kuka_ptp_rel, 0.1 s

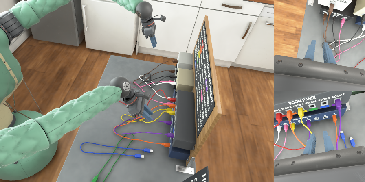R joints 105 32 -105 96 -118 61 -111, 953 -63 150, 67 7 -74, 10 -99 0, 22. L joints 118 56 -112 95 90 -72 42, 887 416 213, 39 2 -92, 6 -100 0, 22. Torso joints 451. Camera 960 -644 902, -9 68 -72, 97 22 8

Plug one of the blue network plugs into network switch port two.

R: PTP_REL {A1 -0.02, A2 2.51, A3 -0.19, A4 2.35, A5 -0.65, A6 -0.42, A7 -0.36}
